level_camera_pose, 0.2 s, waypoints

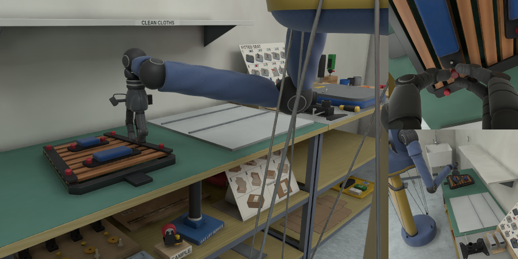R -183 374 1128, 0 100 0, -37 0 93, 6, tips 0 -16 158, 15 13 160, -15 13 160. Base. Camera 1199, 0 28 96, 100 0 0
R454594532500600500463500593006t500500500i500500500m500500500 B500500500

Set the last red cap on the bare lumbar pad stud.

R453595530500600500464500593003t500502499i500499499m500498499
